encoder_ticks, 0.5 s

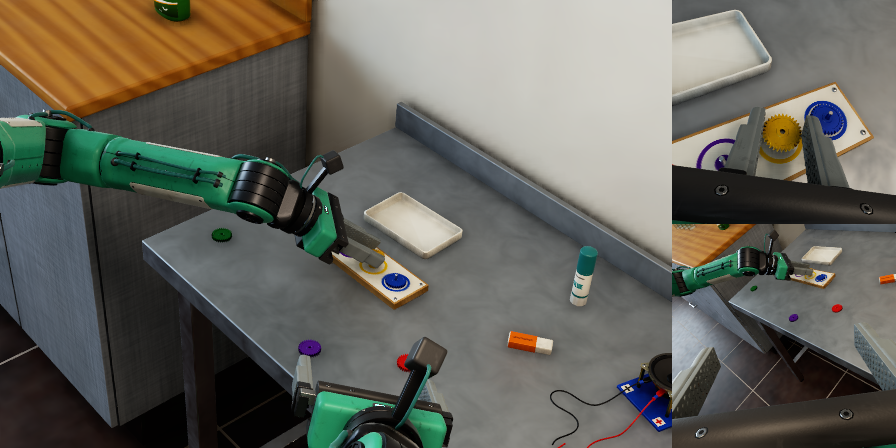R joints 57 20 -23 96 -77 89 -23, 590 -51 334, -12 92 -37, 98 5 -20, 110. L joints -7 58 1 116 24 -53 -137, 581 511 41, 79 18 -58, 21 -98 -1, 31. Torso joints 579. Camera 598 -798 1093, -4 79 -61, 100 8 3
2694,2281,1789,3136,1171,3059,1781,110,1965,2710,2062,3364,2321,1440,489,31,579

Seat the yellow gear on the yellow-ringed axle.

2694,2281,1789,3136,1171,3059,1780,110,1964,2696,2057,3355,2310,1449,484,22,579
